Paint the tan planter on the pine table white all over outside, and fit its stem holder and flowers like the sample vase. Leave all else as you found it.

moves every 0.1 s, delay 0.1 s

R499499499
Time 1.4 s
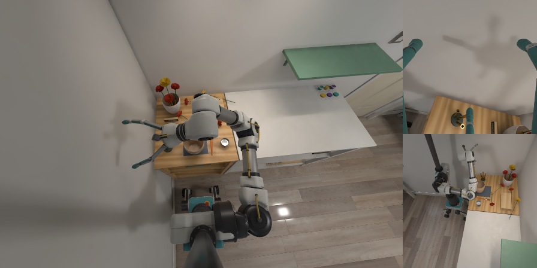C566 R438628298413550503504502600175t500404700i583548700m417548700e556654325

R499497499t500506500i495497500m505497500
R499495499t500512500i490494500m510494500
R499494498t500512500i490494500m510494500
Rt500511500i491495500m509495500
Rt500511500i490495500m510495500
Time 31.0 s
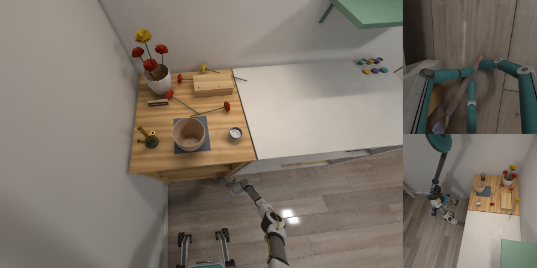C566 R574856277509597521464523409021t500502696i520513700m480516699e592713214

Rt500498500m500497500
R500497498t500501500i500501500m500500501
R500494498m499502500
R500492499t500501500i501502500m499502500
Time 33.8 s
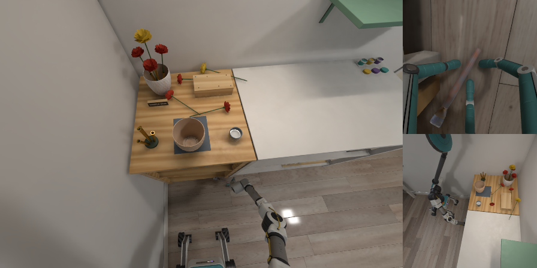C566 R571855275505598517470518406040t500473700i523513700m477513699e592712214

R488500479496511501500
R486499478496516502500
R484499478496519502500
R482499480497520502500
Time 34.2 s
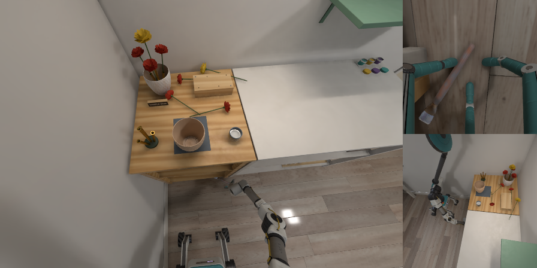C566 R567856269506599512460514409050t500468700i527515699m473515699e592713212

R480499481497521501500
R480499481498521501500
R478498483499522501500
R478498485499521501500
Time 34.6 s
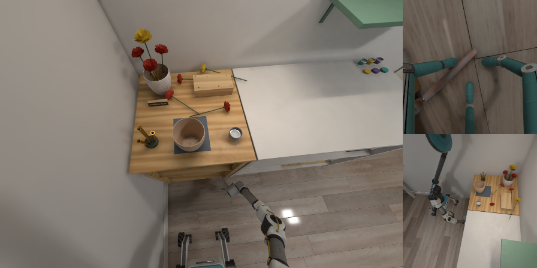C566 R561857262506600507439510422049t500468700i527515699m473515699e592715210

R479498488499520500500
R482499492500517500500e488504502
R489499501500512500500e488502505
R495498510499507501500
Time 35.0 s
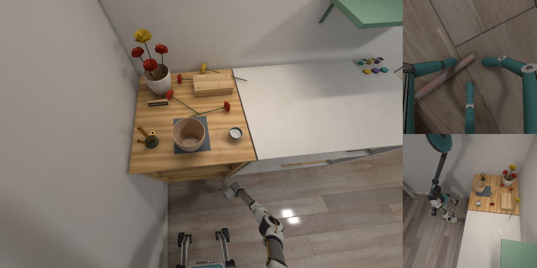C566 R554857257507600505422509438050t500468700i527515699m473515699e589716209

R497498517
R497498519
R494497517
R495497513
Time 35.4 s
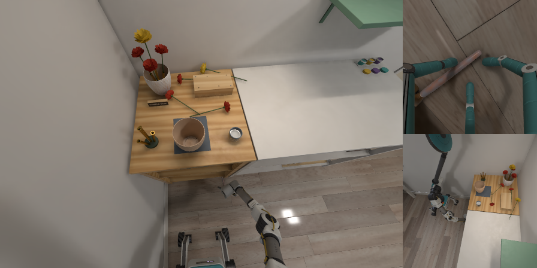C566 R552857262507600504418507443050t500468700i527516699m473516699e585716212

R497498507
R498498503
hold
hold
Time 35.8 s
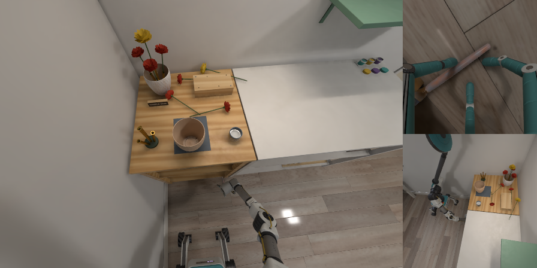C566 R551856265506600503418507443050t500468700i527516699m473516699e582716214

R500498500
R500498500500501500500
R501498502500504501500
R503498504500509501500
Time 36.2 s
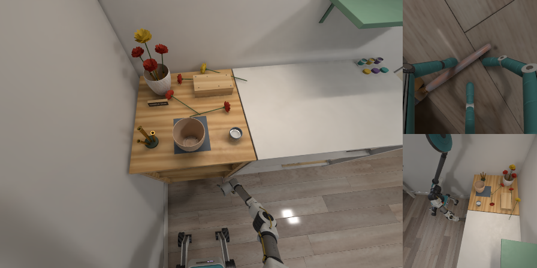C566 R551856265507600504418507443050t500468700i527516699m473516699e582716214

R505499507500514501500
R505499509500517501500
R506499510500518501500
R505498509500518501500
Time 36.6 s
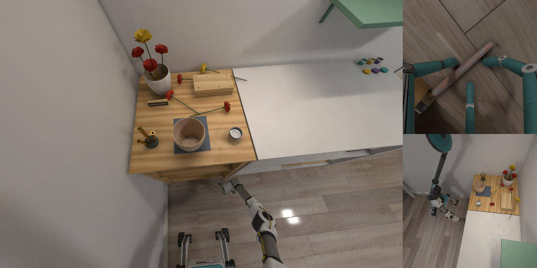C566 R553857267506600502411506455050t500468700i527516699m473516699e581717215

R504498507500515501500
R503498505500510501500
hold
R501498501501502500500
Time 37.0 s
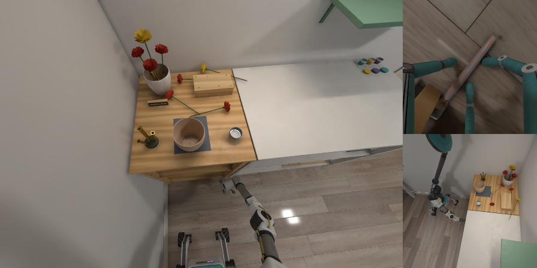C566 R554857270505600501404505472050t500468700i527516699m473516699e579717216

hold
hold
hold
Rt500514500i498499500m502499500
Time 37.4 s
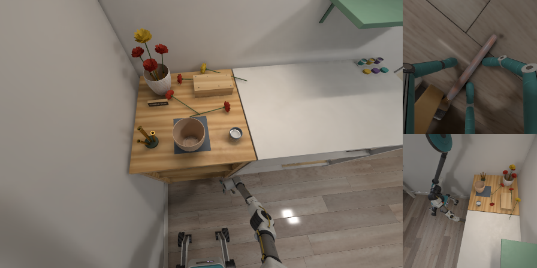C566 R554857270504600502404505474050t500468700i527516699m473516699e579717216

Rt500512500
Rt500513500
Rt500514499
Rt500514498
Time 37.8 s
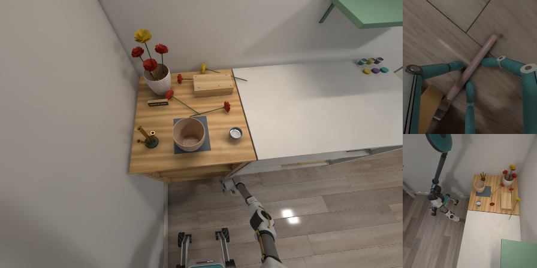C566 R554857270504600502404505474038t500482700i526515699m475515699e579717216

Rt500512498
Rt500513497i499499500
Rt500516496i499497500m499498500
Rt500517494i498494500m499495500
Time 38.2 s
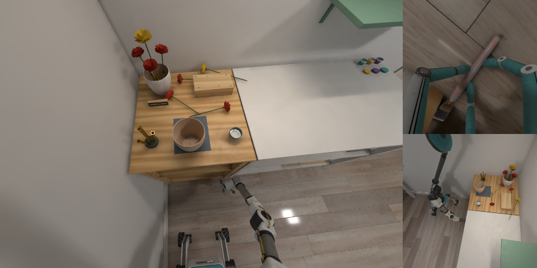C566 R554857270504600502404505474031t500495699i525517700m475517700e579717216

Rt500517493i498490500m499490500
Rt500516492i498486498m500486499
Rt500514492i498483497m501482498
hold
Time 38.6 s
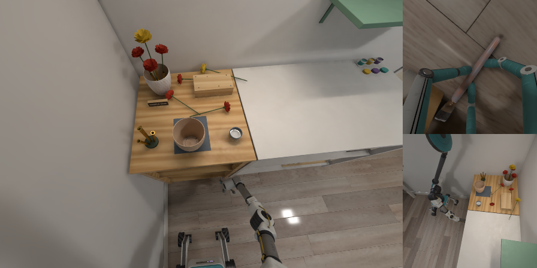C566 R554857270504600502404505474030t500498699i525518700m474518700e579717216

R500497499
R500494497
R501490493
R502487482
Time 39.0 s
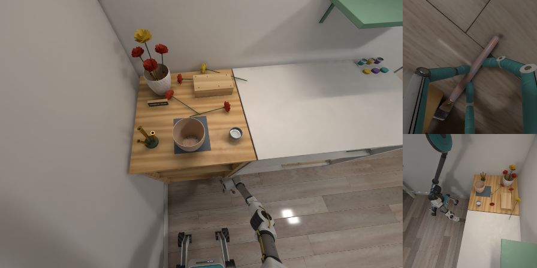C566 R554856270504600502404505474030t500495698i525515699m474514700e580716215

R502485468
R503485456
R503485450
R504481449499499500500
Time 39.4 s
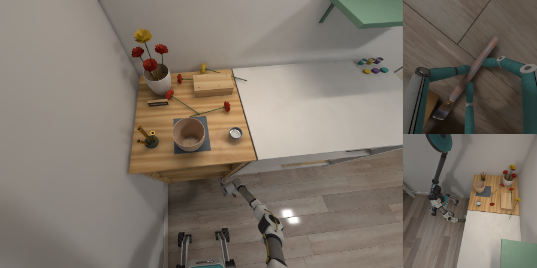C566 R555852261505600502404505474030t500495698i525515699m474514700e591715210

R506473451498498500500
R508460458497496499500
R510448467496494498500
R511438478495492498500
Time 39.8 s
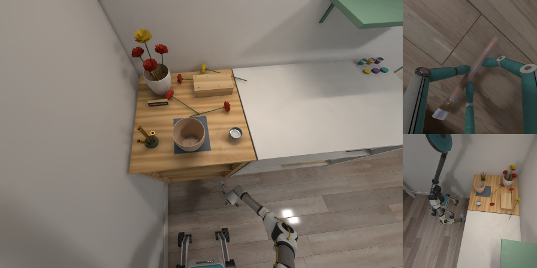C566 R557844245505600501404505472030t500495698i525515699m474514700e605711201

R511432484494491498500e536467502
R511430488494490498500e532465506
R511429489493490497500
R512429490494491497500
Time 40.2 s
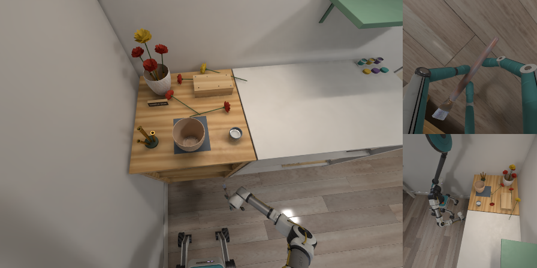C566 R561822238508600496408506462030t500495698i525515699m474514700e619700200

R512429490494491497500
R512429490494490497500
R511429490494490497500
R511430490493490497500
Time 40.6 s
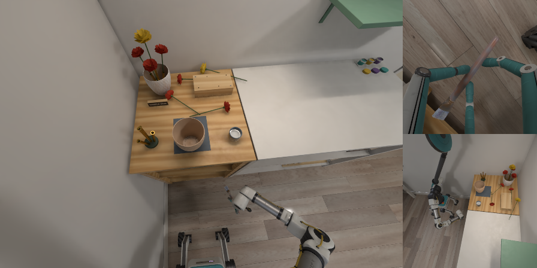C566 R565798234512599491413506452030t500495698i525515699m474514700e628688201

R511433490494491498500e515469504
R509442491495493498500
R507455493496494498500
R504473495
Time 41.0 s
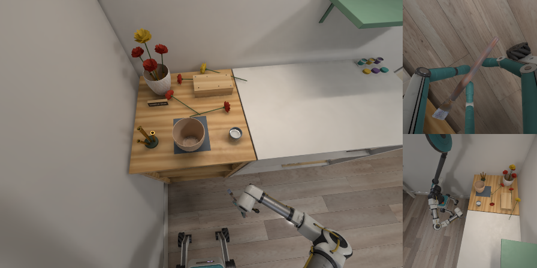C566 R569775230515598486419504442030t500495698i525515699m474514700e634677201

hold
hold
hold
hold
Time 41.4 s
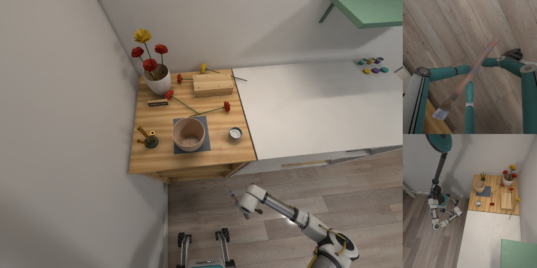C566 R570768229517597484421504439030t500495698i525515699m474514700e635674201

hold
hold
R499499500
hold
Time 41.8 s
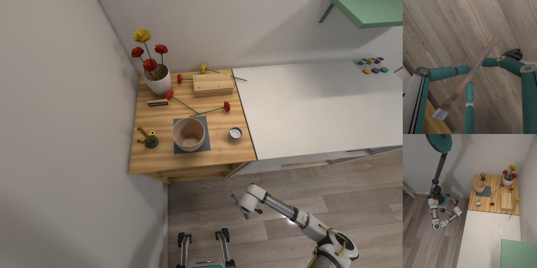C566 R570768229517597484421504439030t500495698i525515699m474514700e635674201

hold
R500498500
R500495501e499498498
R500491501e499496496
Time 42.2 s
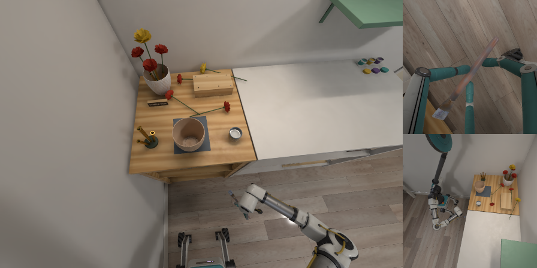C566 R570768229517597484421504439030t500495698i525515699m474514700e635674201

R499485501e498492494
R499481500501500500500e497489492
R499476501e497484491
R499472500e497481491
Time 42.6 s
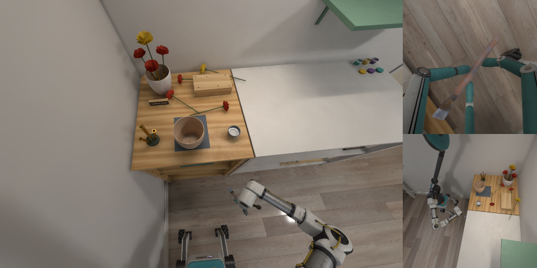C566 R570770236517597484421504439030t500495698i525515699m474514700e634678206

R499469501e497478491
R499467500e497476491
R500467500e497475491
R499469499501500500500e497476491
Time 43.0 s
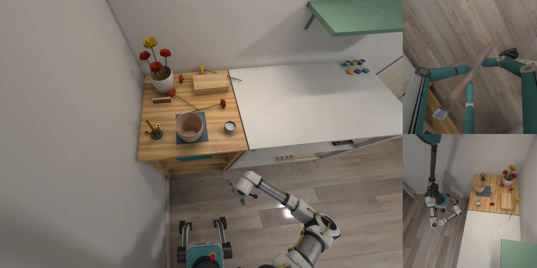C566 R568773251517597485421504439030t500495698i525515699m474514700e631684218

R499473499e496477492
R499474499e496477492
R500473500e496476493
R500473500e496477493
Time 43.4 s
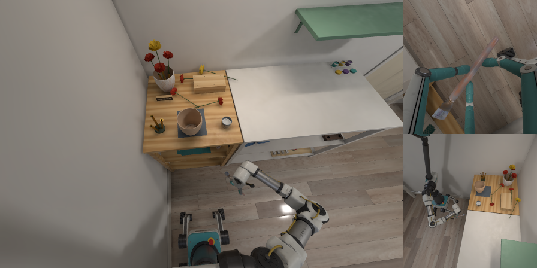C566 R567777267517598486421505439030t500495698i525515699m474514700e629689230

R499474499e496478493
R499475499e496478493
R500473499e496476493
R500473499e496476493
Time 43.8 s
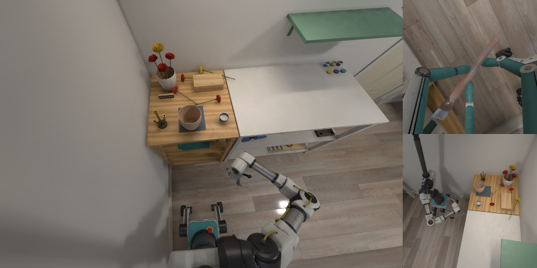C566 R566780282517598486421505439030t500495698i525515699m474514700e626693243

R500473499e496476494
R499474499e496477494
R499475499e496477494
R499475499e496476494
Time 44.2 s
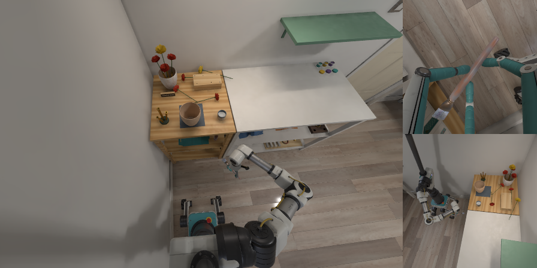C566 R565782295517598486421505439030t500495698i525515699m474514700e624695254

R499475499e496476494
R499475499e496476495
R499475499e496477495
R500475499e496477495
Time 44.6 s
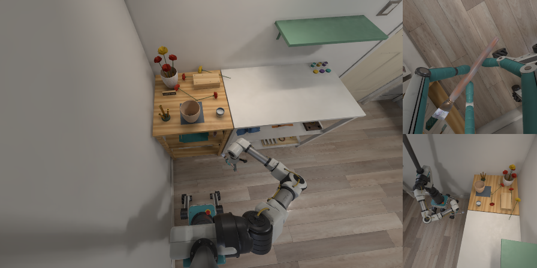C566 R564784308517598486421505439030t500495698i525515699m474514700e622697265

R500475499e496477495
R500474499500500500500e496476495
R499474499e496475495
R499473499499500500500e496474496
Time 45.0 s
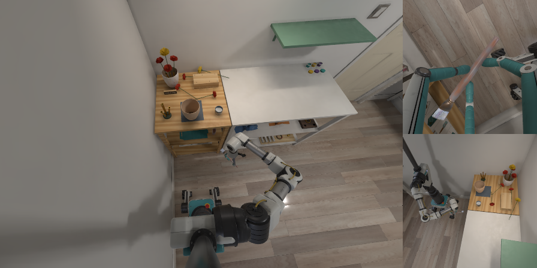C566 R563785319517598486421505439030t500495698i525515699m474514700e619699274

R499474498e496474496
R500473499e497474496
R499474499e497475495
R499473499e497475495
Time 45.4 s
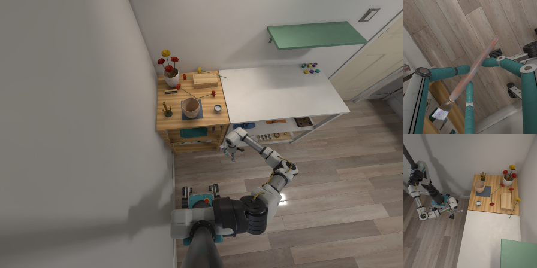C566 R562786328517597485421504439030t500495698i525515699m474514700e617699283

R499473498e497474495
R500472498e498473496
R500473499e498474496
R499475499e497475497
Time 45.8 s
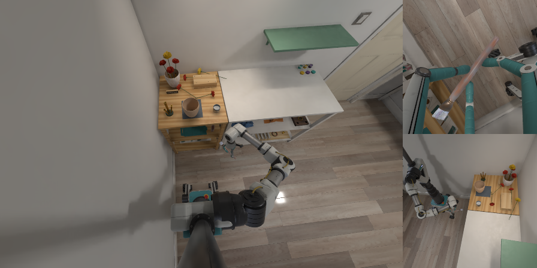C565 R562787336517597485421504439030t500495698i525515699m474514700e615700290

R499478499e497476497
R499481498e497478497
R500486498499500500500e497484497
R499490499
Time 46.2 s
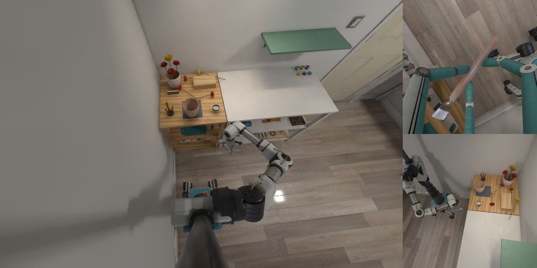C565 R561788342517597485421504439030t500495698i525515699m474514700e614701295

hold
hold
hold
R500486499
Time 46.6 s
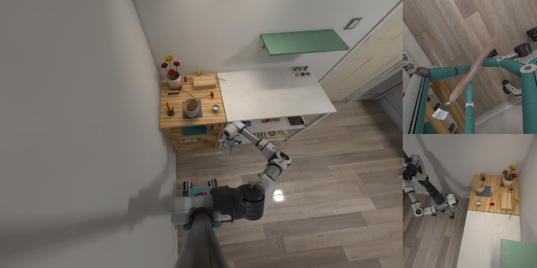C565 R561789344517597484421503439030t500495698i525515699m474514700e613702296

R500473498500499499500
R500456496499496498500
R500444493498493496500
R500434490496489495500e506470514
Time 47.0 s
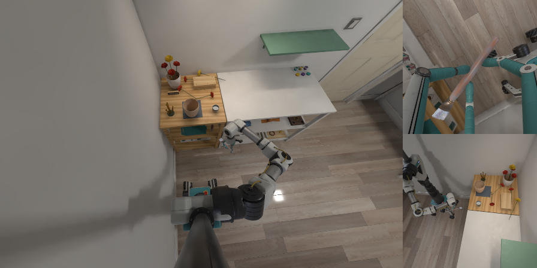C565 R561782343518597484421504438030t500495698i525515699m474514700e614699296

R501428488495487493500e506456521
R502426485493485492500e505444525
R502426484493484491500e502439526
R502427483492484491500e500437523
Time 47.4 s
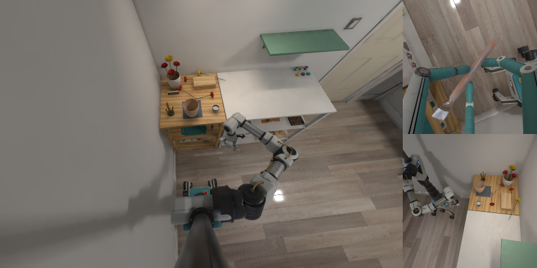C565 R562759340527595483432506427030t500495698i525515699m474514700e616686303

R502428483491484492500e499436519
R503430484491486493500e498436514
R503435485492489494500e496436510
R502448488494492495500e497446505
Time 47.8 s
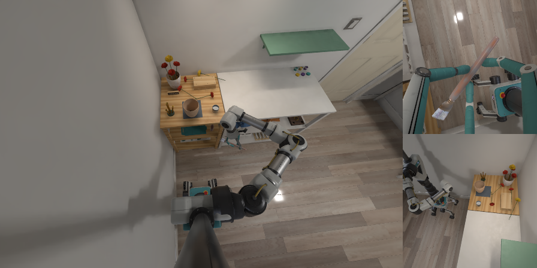C565 R564734334539590481447505415030t500495698i525515699m474514700e615664310

R501462491496495496500e499461501
R500478494e500479499
Re500491499
hold
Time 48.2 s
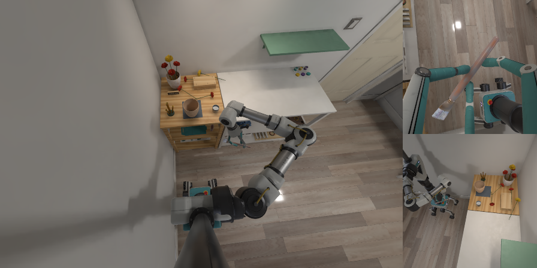C565 R566719331545587479454502411030t500495698i525515699m474514700e614648312

hold
hold
hold
hold
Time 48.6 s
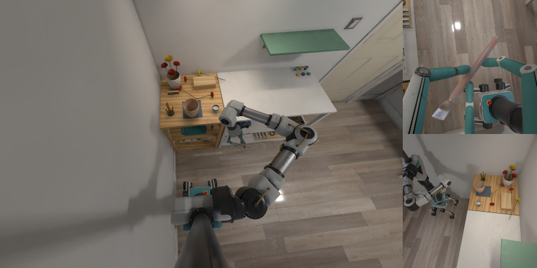C565 R566718330546586479454502411030t500495698i525515699m474514700e614647312

hold
hold
hold
B503500500
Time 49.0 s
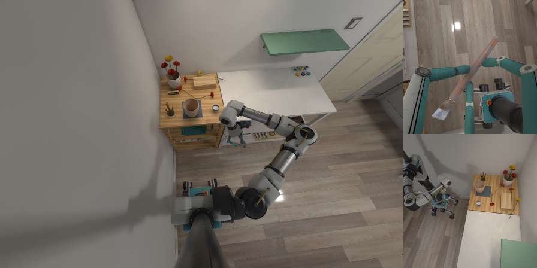C565 R566718330546586479454502411030t500495698i525515699m474514700e614647312

B510500500
B520500500
B532501500
B542501500
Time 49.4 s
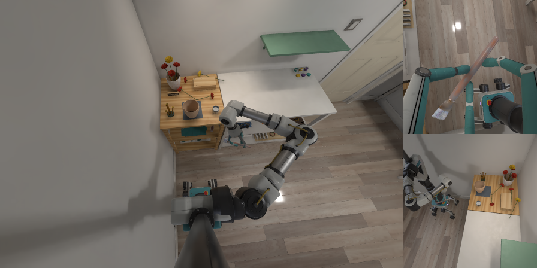C565 R566718331546587479454502411030t500495698i525515699m474514700e614647313

R498499500 B551501499
B558501499
B564502499
B567502500
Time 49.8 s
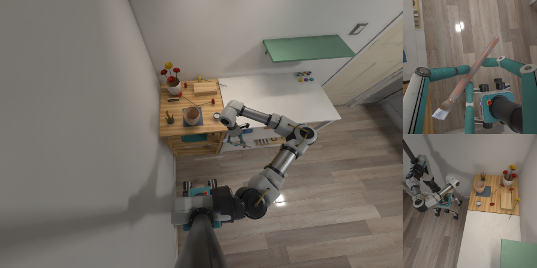C565 R566718331546587479454502411030t500495698i525515699m474514700e614647313

B569502500
B569501500
B568501500
B564501500
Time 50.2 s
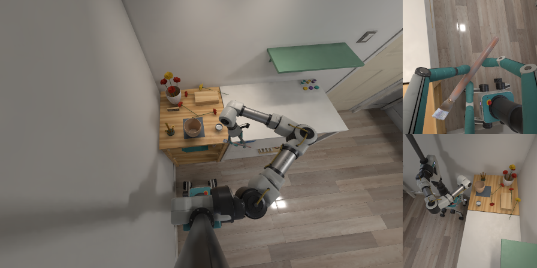C566 R566718330546586479454502411030t500495698i525515699m474514700e614647312

B558502500
B551501500
B542501500
B532501500
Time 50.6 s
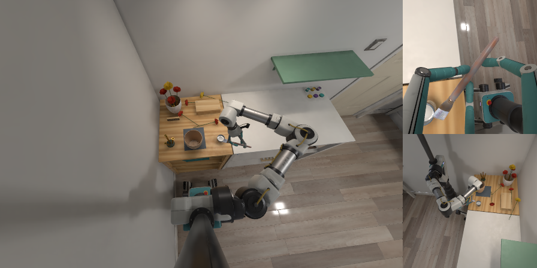C566 R566718330545586479454502411030t500495698i525515699m474514700e614647311

B522501500
B511500500
hold
hold
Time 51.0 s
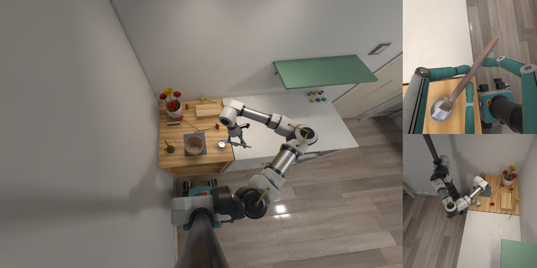C566 R566718330546586479454502411030t500495698i525515699m474514700e614647311

hold
hold
hold
hold
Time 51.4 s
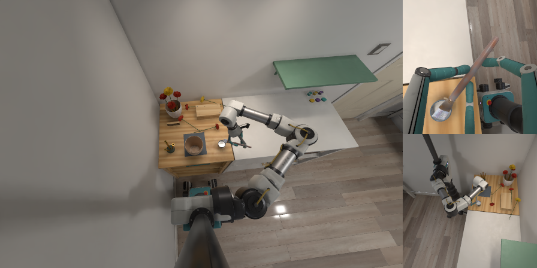C566 R566718330545587479454502411030t500495698i525515699m474514700e614647312

R492501494493507493500e482488516
R484503491486515485500
R473506495480521477500
R466508502478522474500e419478550
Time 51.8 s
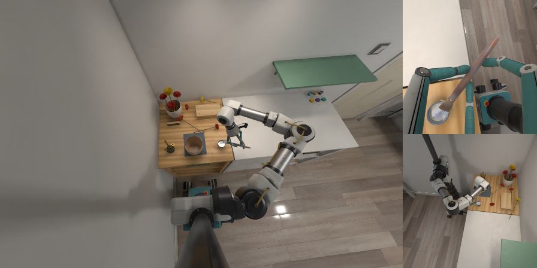C565 R564718329549582470449499414030t500495698i525515699m474514700e608644317

R464514510481519476500e414486546
R466520515486515480500e418498537
R474525515492509488500e440510524
R483523512
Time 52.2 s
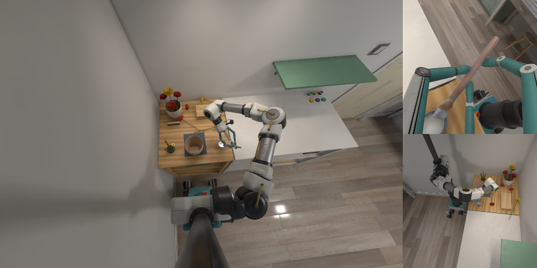C566 R554721329559555440429498429030t500495698i525515699m474514700e580640333

R493511505
R499498497
R502485490502500501500
R499476482503501502500
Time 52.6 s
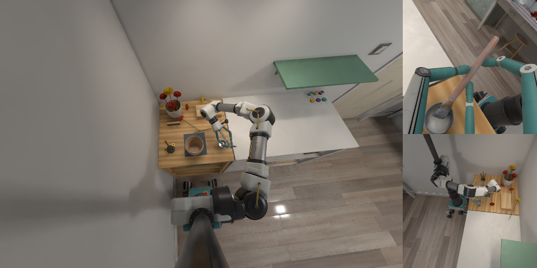C566 R550725331559550436427500432030t500495698i525515699m474514700e572642335

R488470471505503503500
R476468461508505504500
R461471452511507506500
R451475446513509508500
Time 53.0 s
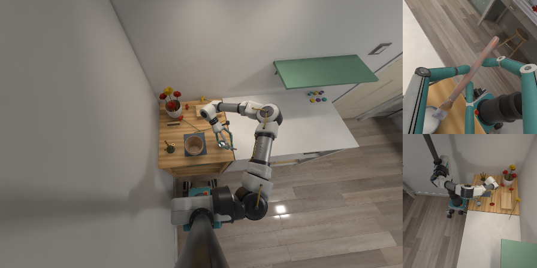C566 R547717323556555438425501434030t500495698i525515699m474514700e577635332

R444479443514511509500
R441483444514512510500e497477494
R441485448513512510500
R443487453512510509500
